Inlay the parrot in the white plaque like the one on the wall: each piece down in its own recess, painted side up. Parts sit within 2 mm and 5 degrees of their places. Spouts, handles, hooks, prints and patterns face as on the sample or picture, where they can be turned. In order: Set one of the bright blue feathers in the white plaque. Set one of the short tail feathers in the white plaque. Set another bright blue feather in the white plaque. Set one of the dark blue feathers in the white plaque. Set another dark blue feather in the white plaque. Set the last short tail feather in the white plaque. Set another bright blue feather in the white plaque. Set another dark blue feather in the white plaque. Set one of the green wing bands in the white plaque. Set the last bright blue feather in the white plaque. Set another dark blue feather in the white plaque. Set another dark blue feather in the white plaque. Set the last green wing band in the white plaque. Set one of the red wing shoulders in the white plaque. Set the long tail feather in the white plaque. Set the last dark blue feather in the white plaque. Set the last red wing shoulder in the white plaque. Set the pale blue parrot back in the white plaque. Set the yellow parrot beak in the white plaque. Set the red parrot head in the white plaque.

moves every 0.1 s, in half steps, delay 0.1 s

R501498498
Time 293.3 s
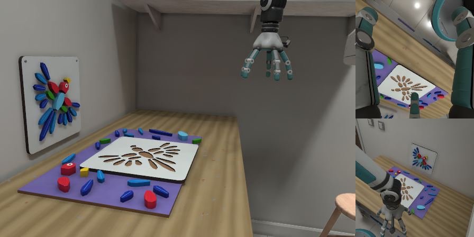C513 R584513499500600500455500411158t500410647i585472647m553573647r447573647l415472647e608376434

Ri502499499l498499499
Ri510497495l490497495
Ri519494489l481494489
Ri518494489l482494489
Ri516495489l484495489
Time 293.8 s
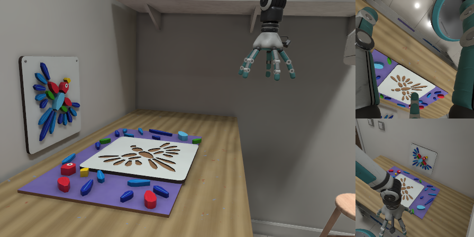C513 R584513499500600500455500411158t500410647i598468640m553573647r447573647l402468640e608376434

Ri512496491l488496491
hold
hold
hold
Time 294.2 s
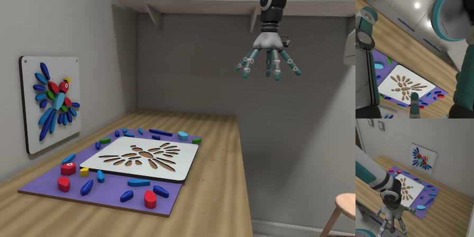C513 R584513499500600500455500411158t500410647i612463629m553573647r447573647l388463629e608376434

R497500497t500504500m498497500r502497500
R491498491t500507500m496494500r504494500
R475498482t500510500m494492500r506492500
R456498471t500510500m494492500r506492500
R439500461t500509500m494492500r506492500
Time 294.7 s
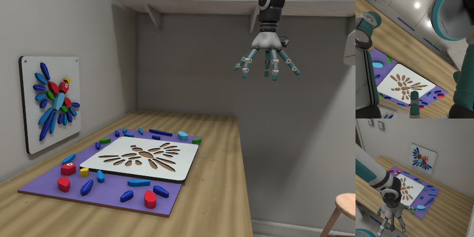C513 R581513497500600500455500411149t500417647i613463629m548567647r452567647l387463629e607376433

R427498453t500507500m494492500r506492500
R423498451t500505500m494491500r506491500
R423498451t500505500m494491500r506491500
R423500451t500506500m494491500r506491500
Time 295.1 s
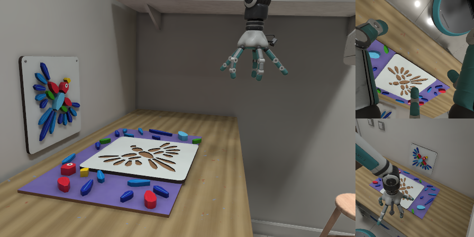C513 R566513488501600500455500411126t500428647i613463629m541556647r459556647l387463629e601375429

R425500452t500507500m493491500r507491500
R435498459t500508500m493491500r507491500
R449498468t500508500m493491500r507491500
R470498479t500508500m493491500r507491500
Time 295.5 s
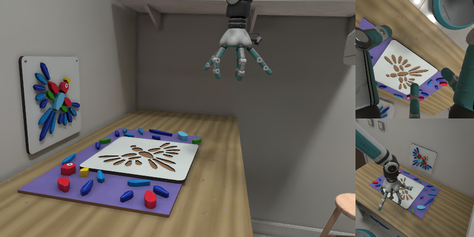C513 R549513478501600500455501411102t500436647i613463629m533546647r467546647l387463629e595376426

R487498490t500508500m493491500r507491500
R497498497t500509500m493490500r507490500
Rt500510500m493490500r507490500
Rt500510500m493490500r507490500
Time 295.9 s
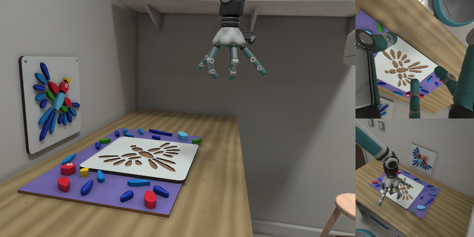C513 R544513476500600500455500411077t500446647i613463629m525535647r475535647l387463629e593376425

Rt500511500m493490500r507491500
Rt500511499m493490499r507491499
Rt500511499m496495499r504495499
R504498500t500511500m496495500r503495500
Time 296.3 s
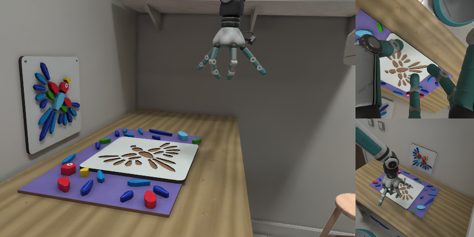C513 R544513476500600500455500411050t500460647i613463629m517523647r483524647l387463629e593376425

Rt500511500m498497500r502496500
Rt500511500r502497500
R503498499t500507497i499500501m495493497r505493497l501500501
Rt500501500i500500499m500499500r501500500l500500499
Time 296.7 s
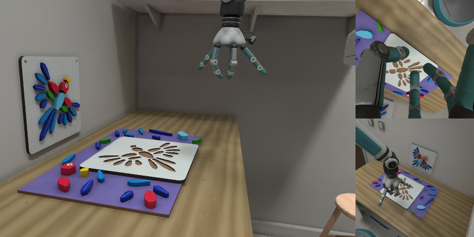C513 R545513476500600500455500411033t500474647i613463629m514519647r486519647l387463629e593376425

Rt500501501m501501500
Rt500506498i499501501m497496498r503496498l501501501 B502497503
Rt500500501i502500498m501502500r499501500l498500498 B507489510
Rt500501500i503499497m499500500r500499500l497499497 B516478521
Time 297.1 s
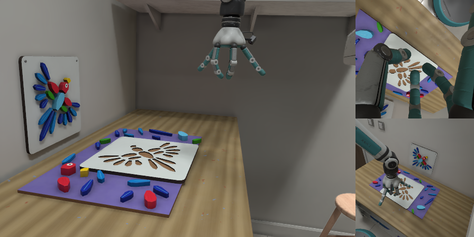C513 R544513475500600500455500411026t500478646i610464632m512517646r488517646l390464632e593376425

Rt500498502m502503502r497503502 B524467532
Rr498502501 B530458540
B534453545
Ri504499496l496499496 B535451547
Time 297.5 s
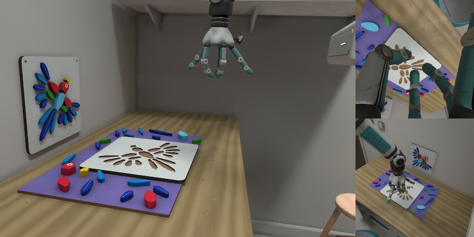C513 R534513483500600500463500407028t500478647i609464632m513518647r487517647l391464632e587376437

B534453546
B531458542
B526465535
B519473526
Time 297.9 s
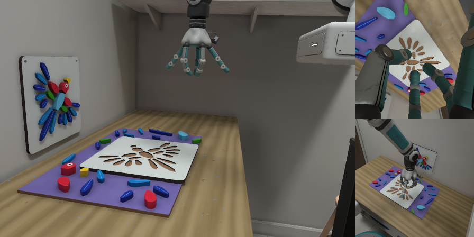C513 R517513494500600500476500403029t500477647i610465632m513518647r487518647l390465632e576376455

B511484516
hold
hold
hold
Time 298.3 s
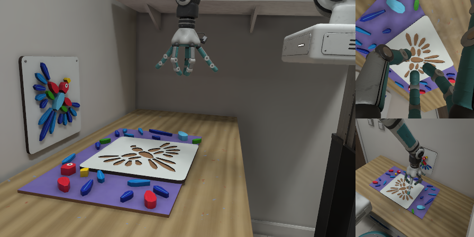C513 R510513497500600500482500402029t500477647i610465632m513518647r487518647l390465632e571376461

hold
hold
hold
hold
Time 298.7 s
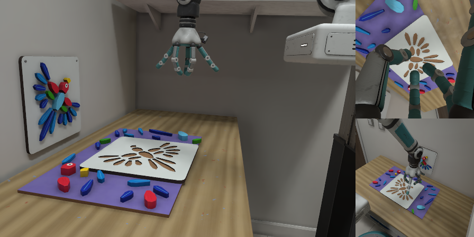C513 R510513496500600500481500402029t500477647i610465632m513518647r487518647l390465632e571376461

hold
hold
R502504501
R502514501e499516502
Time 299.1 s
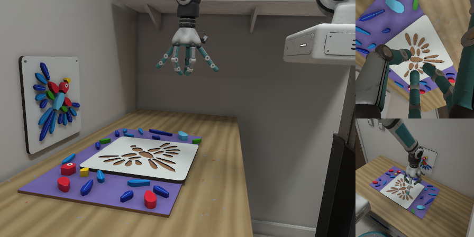C513 R510513496500600500482500402029t500477647i610465632m513518647r487518647l390465632e571376461

R502524501e501528498
R503534499e501538498
R503544499e497542501
R503552499e494546504
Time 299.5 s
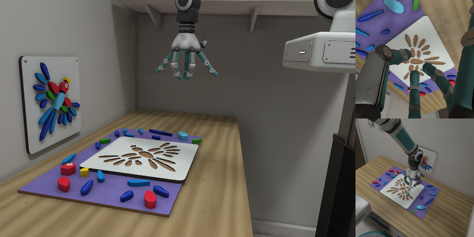C513 R510518496500600500482500402029t500477647i610465632m513518647r487518647l390465632e571382461

R502544501e497544503
R502538501e500540500
R504538500e500540500
R503540499e500542500
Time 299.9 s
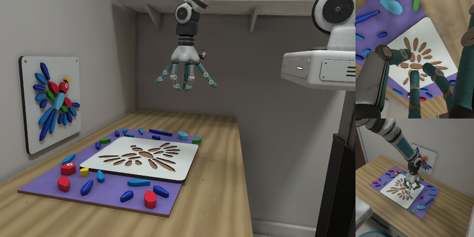C513 R510529496500600500482500402029t500477647i610465632m513518647r487518647l390465632e570391461

R502540501e500542500
R502538501e500540500
R502538501e500540500
R502538501e500540500
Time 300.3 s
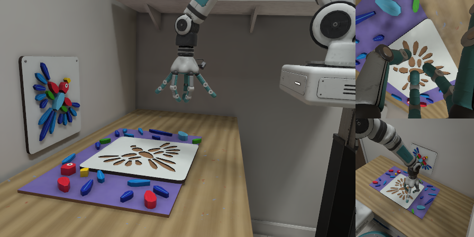C513 R510538496500600500482500402029t500477647i610465632m513518647r487518647l390465632e570400461

R502538501e500540500
R503536499e501540498
R503540499e500542500
R503540499e500542500
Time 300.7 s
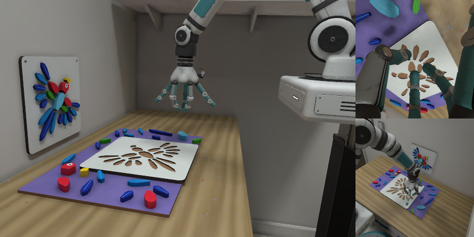C513 R510547496500600500481500402029t500477647i610465632m513518647r487518647l390465632e570409461

R502538501e500542500
R502534501e503540499
R502526501e506536496
R502514501e506522496
